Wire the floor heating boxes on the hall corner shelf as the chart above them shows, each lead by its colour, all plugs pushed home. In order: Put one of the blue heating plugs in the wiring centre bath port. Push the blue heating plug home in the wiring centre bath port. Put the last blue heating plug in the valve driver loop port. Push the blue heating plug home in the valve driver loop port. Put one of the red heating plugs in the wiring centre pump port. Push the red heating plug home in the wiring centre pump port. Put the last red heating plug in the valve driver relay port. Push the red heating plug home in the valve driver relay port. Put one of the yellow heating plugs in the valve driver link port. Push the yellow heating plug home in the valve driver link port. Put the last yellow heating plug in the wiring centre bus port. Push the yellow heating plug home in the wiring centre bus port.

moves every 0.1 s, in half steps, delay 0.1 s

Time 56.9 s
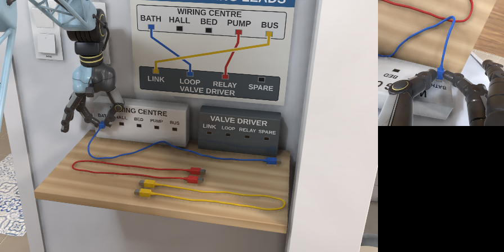C526 R442637540503599511400503501010t500480675i530595676m500514678r470596676e427516429

hold
Rt500507498i500499500m500489496r500499500
R500500500t500502499i500499500m500496499
R498500491511506501500t500499500i500501500m500501500r500501500
R494500484520510502500i500501500r500501500
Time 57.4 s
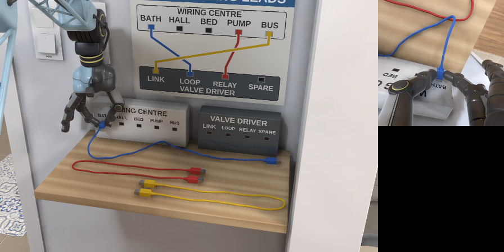C526 R441637540503599511400503501011t500480676i530594676m500514678r470595676e427516429

R495498478525510502500t500499500
R493502480525510502500t500499500m500501500
R493506480t500497500m500503500
R495508481506502500500t500496500m500504500
Rt500497500i500507497m500505500r500507497
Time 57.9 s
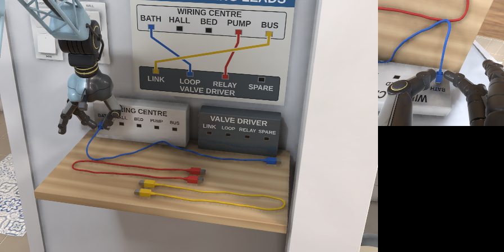C526 R440638535503596529401500510015t500478676i530595676m500516678r470596676e426508419

Rt500499500i500517491m500504500r500517490
R499500498t500501500i500518489m500503500r500520487
Rt500501500i500515490r500519487
Rt500501500i500515488m500498500r500515489
R501500502t500504500m500495500
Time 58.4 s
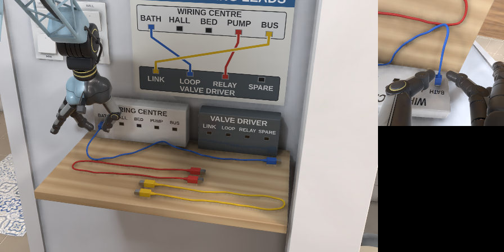C526 R440639534503595530401500510022t500476676i530613666m500521678r470616664e426508418

Rt500505500
Rm500495500
Rt500505500m500495500
Rt500505500m500495500
Rt500505500m500495500
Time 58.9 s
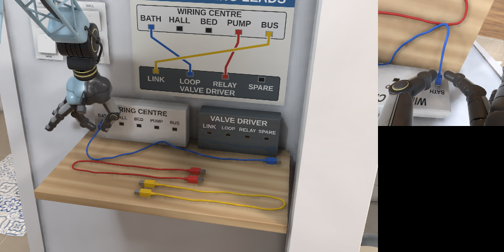C526 R440639534503595530401500510011t500481676i530624657m500515678r470624658e426508418

Rt500505500m500495500
Rt500499500m500495500
Rt500502499m500497499
Rt500506498i500497503m500492497r500499501
Ri500493506r500496503
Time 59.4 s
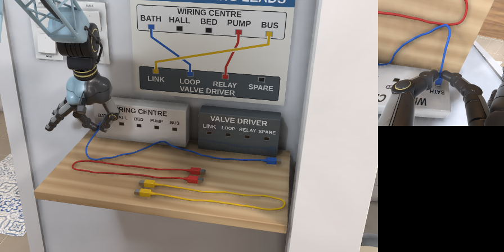C526 R440639534503595530401500510003t500483676i530624657m500510678r470624658e426508418

Ri500493506m500493497r500495504
Ri500492506r500495504
R501500504i500492506r500492506
R502500509i500492505r500492506
R503500513i500494504
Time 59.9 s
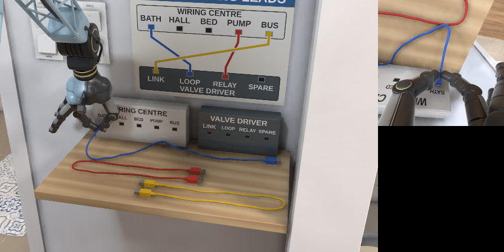C526 R440639534503595530401500510000t500485676i530615665m500509678r470617664e426508418

R503500516r500496502
R503500519r500499501
R501500517i500501499
R501500510i500502499r500501499
R501500504r500502498
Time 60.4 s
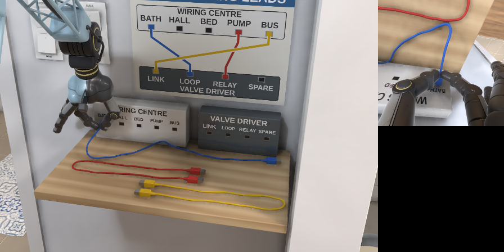C526 R440639536503596529401500511000t500486676i530609669m500509678r470611668e426509420

R499500498i500502499r500502498
R499500496r500501499
R498502494
hold
hold
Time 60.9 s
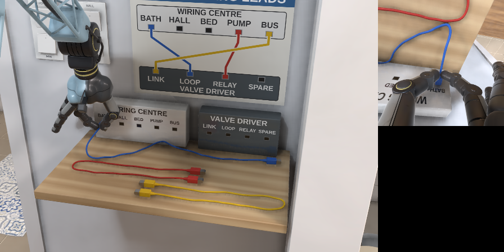C526 R440639536503595530401500510000t500486676i530611667m500509678r470612667e426508419

R500500497
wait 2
R499498498t500501499i500504497m500499498r500503498
R499494498t500493500i500509493m500508500r500509494
R499484496t500489500i500512490m500515500r500511491
R499474490t500489500i500510492r500509492
R500460484m500509501r500504496
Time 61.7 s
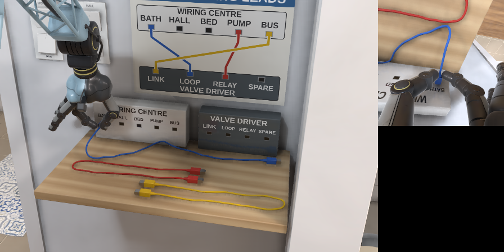C526 R440637535503595530401500510010t500481676i530619662m500515677r470621661e426508418

R506452479t500496500r500503497
R539456472r500503497e507480465
R576468470
R606482471498500501500r500503497
R620494472r500506494
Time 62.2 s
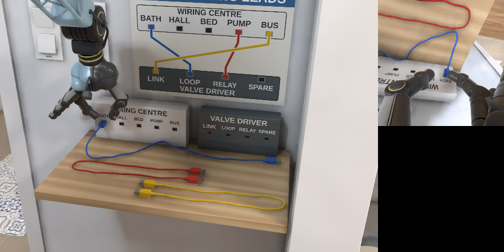C526 R448627529503595530401500510026t500474676i530625657m500523678r470618662e428503409

R624500474
R624500474499498498500
R624500474
R623500472
R625500471e548510501
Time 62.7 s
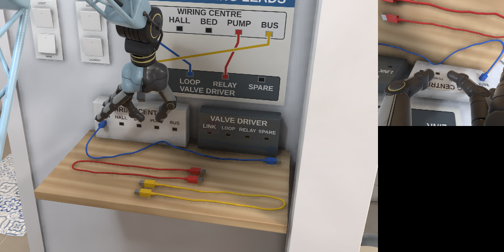C526 R480626522503596529400500509027t500474676i530625657m500523678r470619662e443503407

R623500472
R623502475497500500500
R624500474
R624500474
R623500472
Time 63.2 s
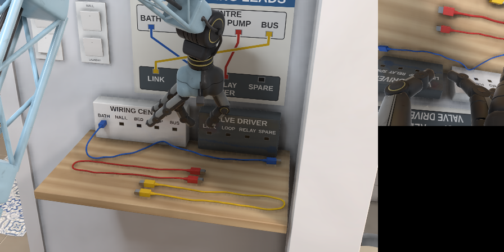C526 R514626515502596528400500508027t500474676i530625657m500523678r470619662e458507408

R621506476
R612518484e557536515
R579546504e549542530
R543568524e538546539
R522568529
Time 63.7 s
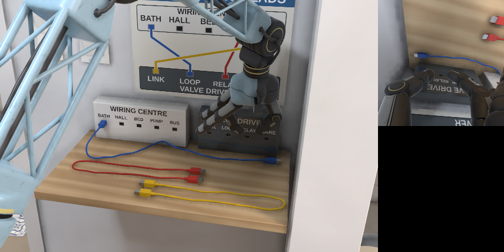C526 R543631511502596528400499508027t500474676i530625657m500523678r470619662e474516411

R512554524
R505528512
R500510506
hold
R498500501500498500500
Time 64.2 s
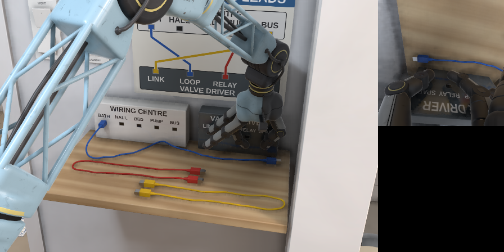C526 R547642516502596528400500509027t500474676i530625657m500523678r470619662e478523417

hold
hold
R493518498500498500500
R490534498500496500500
R493536498500496500500
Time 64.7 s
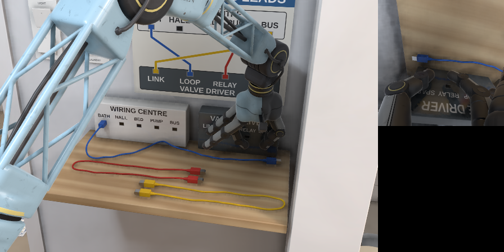C526 R546643516502596528400500507027t500474676i530625657m500523678r470619662e479523417

R497526497
R497516487
R492508475
R489500465
R486502462
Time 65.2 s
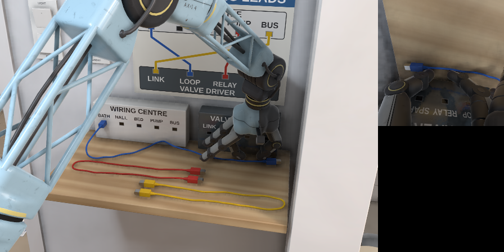C526 R544650513502596528400500505026t500474676i530625657m500523678r470619662e480524417

R486500462
R486500459
R486500459
R488500461m500501500e486480483
R488502461e480482488
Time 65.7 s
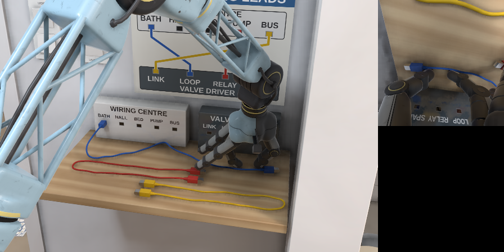C526 R541650502502596528400500505026t500474676i530625657m500523678r470619662e478517410

R486500459
R486500459
R488502461e484482484
R486502462t500500501
R487502466
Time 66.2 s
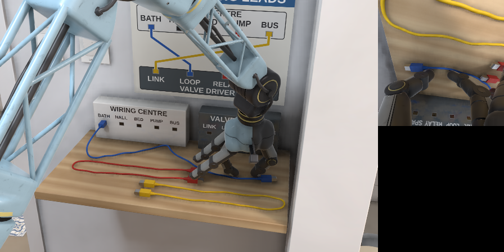C526 R537650492502596528400500505027t500474675i530625657m500524678r470619662e474512405

R496502477
R498502491
Rt500499500
hold
hold
R498478501
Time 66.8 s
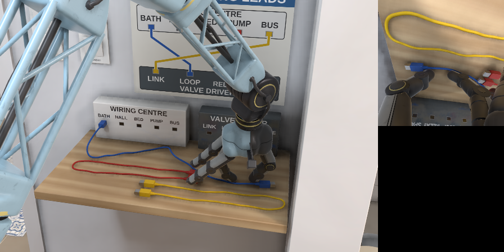C526 R536650487502596528400500505027t500474676i530625657m500524678r470619662e472510402

R500454500498502501500
R506444500497518500500
R508458501496534501500
R511480501494544502500
R514494498494550502500
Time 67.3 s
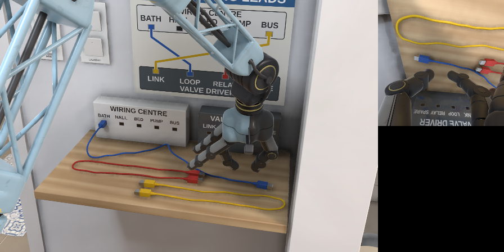C526 R537640487505596526402500518027t500474676i530625657m500524678r470619662e466507401

R514504498494552502500
R513506500494554502500e466512544
R514506498493554504500
R513506500493552504500
R516504497495552504500
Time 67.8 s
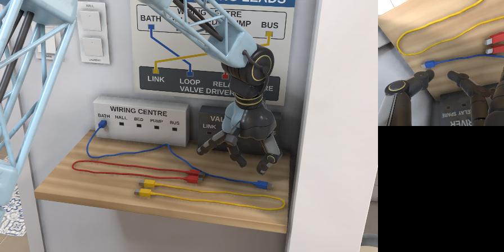C526 R541640486512598516422499562027t500474676i530625657m500524678r470619662e459509411

R514504498495552504500
R514506498494552505500
R514506498497552505500
R516506497498552507500
R516504497498548507500
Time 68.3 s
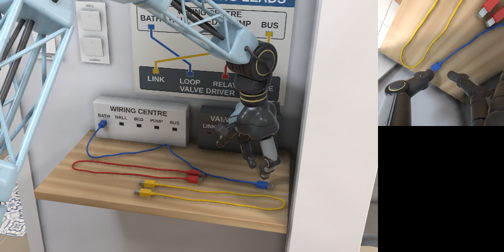C526 R545642485513599506461500592027t500474676i530625657m500524678r470619662e456515420

R512504498498538504500e496522529
R509502498500526503500
R506500500498514501500
hold
R500502500500500500500
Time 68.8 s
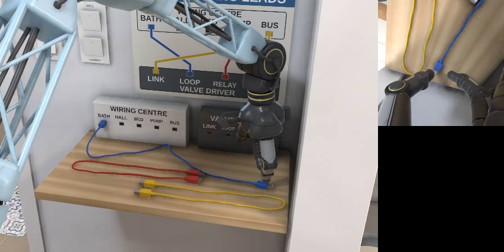C526 R548642485510599501491500600027t500474676i530625657m500524678r470619662e455520426

R499500498
R499500498500502500500
R497504500500508500500
R497508500500516500500
R497508497500522500500
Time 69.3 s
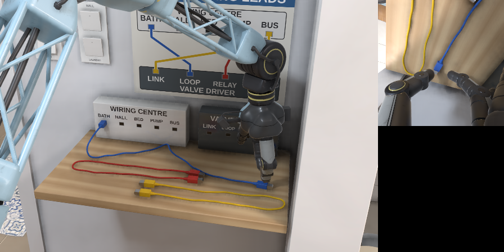C526 R547643485510599501494500600027t500474676i530625657m500524678r470619662e455520427

R496508498500524500500
R496508498500524500500
R497512500500522500500
R497520500500514500500
R500526500500506500500
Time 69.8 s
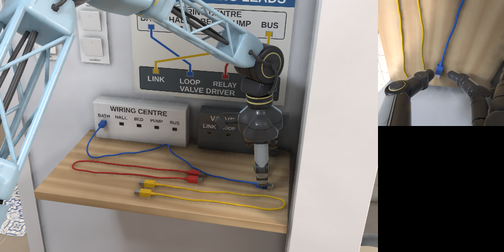C526 R547645484510599498515500599027t500474676i530625657m500524678r470619662e453522430

R500524500
R500518500
hold
hold
R498508501
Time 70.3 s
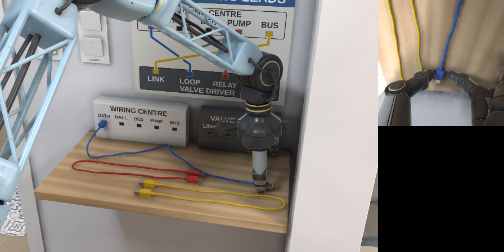C526 R547650484510599498518500598027t500474676i530625657m500524678r470619662e454524431

hold
Rt500501500m500498500
Rt500504500m500495500
hold
Rm500495500
Rt500504500m500495500
R500508503t500505500m500495500
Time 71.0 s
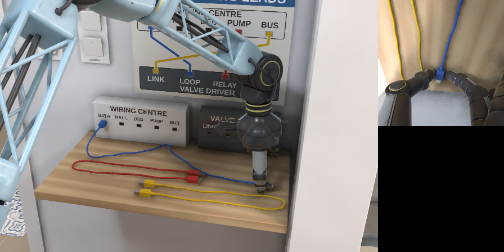C526 R547650484510599497518501598021t500475676i530625657m500519678r470619662e454524432

Rm500495500
Rt500505500m500495500
Rt500505500m500495500
Rt500502499m500498499
Rt500505498i500497502m500494497r500503497
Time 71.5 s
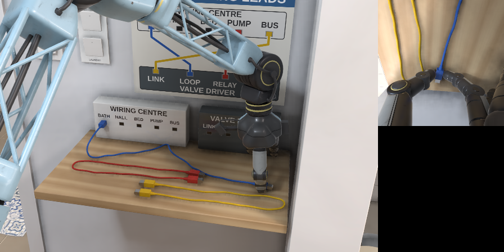C526 R547649484510599497518501598014t500477676i530625657m500514679r470619662e454524432

R500508503t500507497i500493506m500492496r500499501
R498502501t500510497i500493506m500488495r500496503
R498492501t500510497i500492506m500488495r500495504
R500478500t500510497i500492506r500494504
R500464497i500492506m500487495r500493505
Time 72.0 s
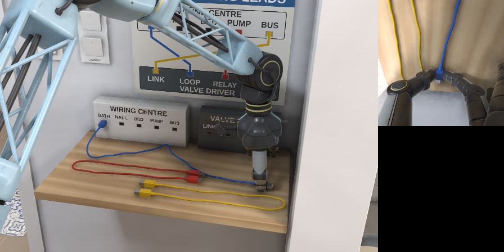C526 R546649484510600498518501598011t500478675i530617663m500512677r470615665e454524431

R499450496i500492505
R497438497i500492505r500494503e483478480
R496426498500492500500i500492505r500497502e482474476
R493428501500482500500i500492505r500497502e487472472
R488448507500470500500r500495502
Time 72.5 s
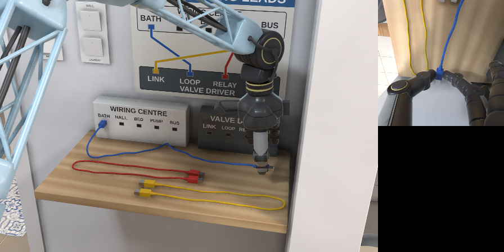C526 R546635483510599499515500599011t500478675i530605671m500513678r470606671e451518426

R485474513500460500500r500498501
R482490515498454501500i500499500r500498501
R483494514497452500500r500496502
R483494520500452500500i500499500r500497502
R482494525500454500500i500497501r500498501
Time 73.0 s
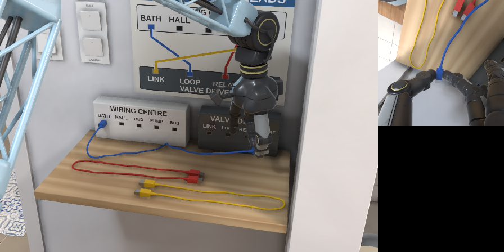C526 R542627486510600502479500598011t500478675i530599675m500513678r470602674e451513420

R485496526500454500500
R485498528500452500500i500497501
R485496529500452500500
R483494527500454500500r500499500e506500498
R483496527502454499500
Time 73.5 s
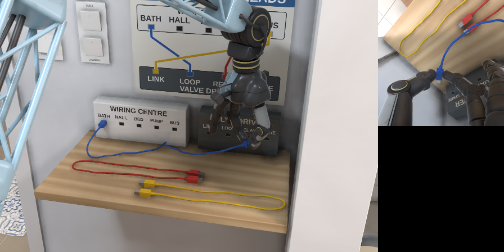C526 R538626494508600505438501579011t500478675i530595676m500513678r470600675e454512417

R483496527502452499500r500498501
R487494524500452500500r500497501
R484494524500452500500
R484496524500454500500
R484496524500454500500
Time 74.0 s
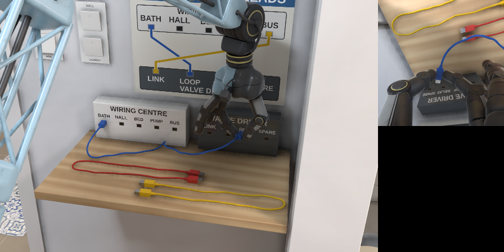C526 R533625501505599509410501544011t500478675i530595676m500513678r470596676e456512416

R483504527500454500500
R483514530501456502500
R487536534501470502500
R491552536500486500500e510528533
R491556533502494499500e504530536
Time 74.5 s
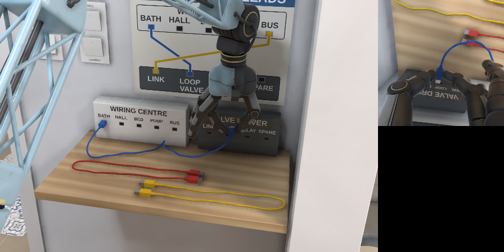C526 R529628509501599510400500507011t500478675i530595676m500513678r470595676e461515418

R493548526
R500528513
hold
hold
hold
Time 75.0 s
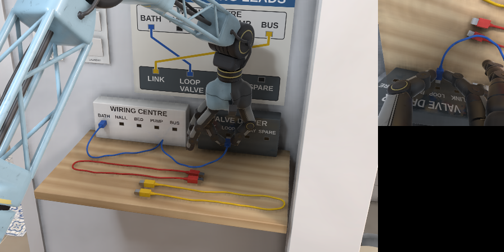C526 R528638514501599510400501504011t500478675i530595676m500513678r470595676e462520424

hold
R499500511498498501500
R500500521498496501500
R502500521
R503498516
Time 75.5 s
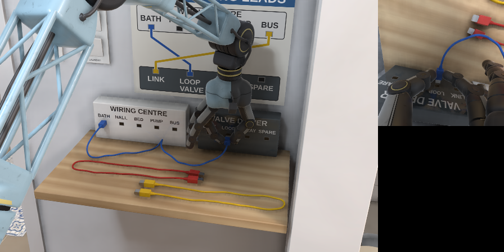C526 R528638516501600510400500503011t500478675i530595676m500513678r470595676e463522425

R503498513
R502502512
R503500510
R503500510
hold
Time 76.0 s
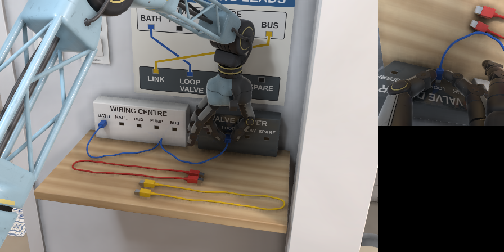C526 R528638520501600510400500502011t500479675i530595676m500513678r470595676e464524427

R501500504
R500498503
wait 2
Rt500504498m500493497
R499500498t500501500m500499500
R498500491510504499500t500499500m500501500
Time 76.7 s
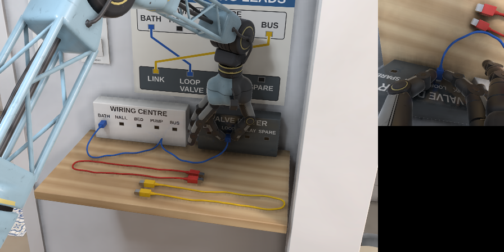C526 R528638521501600510400500502011t500479675i530595676m500513678r470595676e464525428

R496500485523508499500
R495498478527510498500t500499500m500501500
R493500477526510499500t500499500
R493504480516506500500t500496500m500504500
R497508481t500495500m500503500
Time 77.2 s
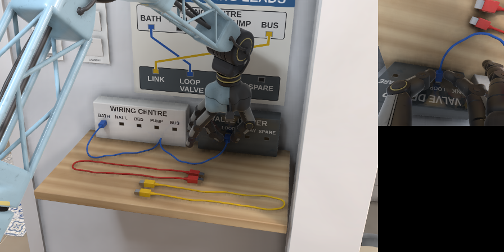C526 R527638517503596526400500509015t500477676i530595676m500515678r470595676e463516418

R497506490t500497500i500510495m500505500r500510495
R499502496t500499500i500519489m500505500r500519489
Rt500502500i500520488r500520488
Ri500518488m500502500r500516489
Ri500514489m500498500r500513490
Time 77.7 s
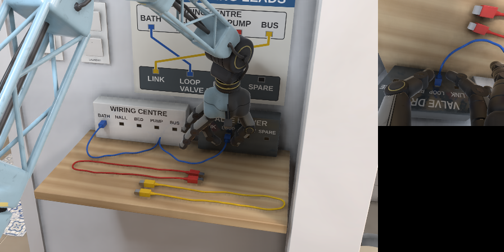C526 R527639515503596529400500510025t500473676i530611667m500521678r470612667e463514415

Rt500504500i500509493m500495500
Rt500505500m500495500
Rt500505500m500495500
Rt500505500m500495500
Rt500505500m500495500
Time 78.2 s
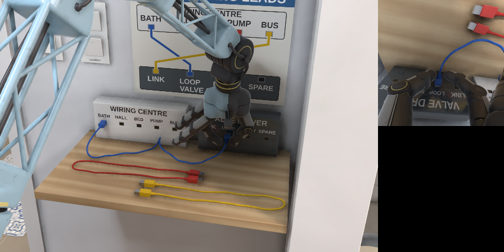C526 R527639515503596529400500510015t500479676i530625657m500517678r470624657e463514415

Rt500505500m500494500
Rt500505500m500494500
Rt500505500m500494500
Rt500503499i500499501m500495498
Rt500507497i500496503m500490495r500496504
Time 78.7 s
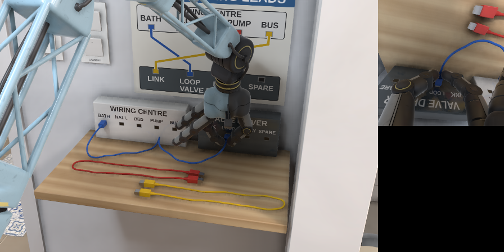C526 R527639515503596529400500510003t500484676i530625657m500510679r470624657e463514415

Ri500492507r500493506
Ri500492506m500490496r500493506
R500500503t500506498i500492506r500492506
R501500504i500492506r500492506
R502500509t500507498i500492505r500492506
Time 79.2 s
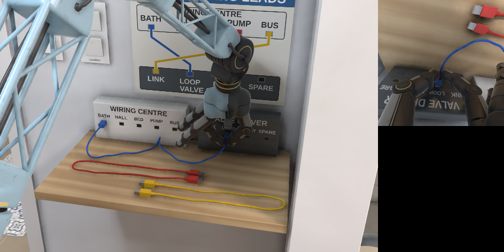C526 R527639515503596529401500510001t500485676i530615665m500509678r470617664e463514416

R503500513t500508497i500492505m500488495r500492505
R501500517t500509497i500492505m500486494r500494504
R501500520t500510496i500492505m500484493
Rt500511496i500492504m500483492r500495503
Rt500512495m500481491r500496502
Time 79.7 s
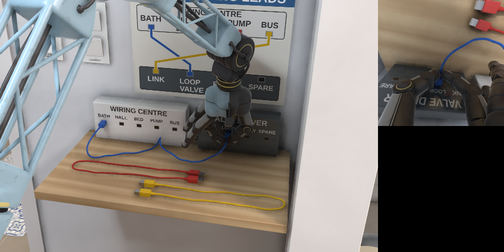C526 R528639517503596528401500510000t500486676i530604672m500509678r470606671e464516417

R500502506
R497502500i500496502r500498501
R497502497r500497501
R499502496
Rr500497501
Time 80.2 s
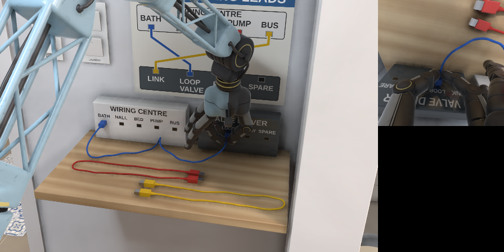C526 R527639516503596529401500510000t500486676i530596676m500509678r470601674e464515416

Rt500509497i500499500m500486494r500496502
Rt500510496m500485493r500495502
Rt500511495m500483492
R499500498i500501500m500482492r500499500
R499498498t500506497i500509496m500490495r500508496
R499492498t500496499i500520489m500504498r500520489
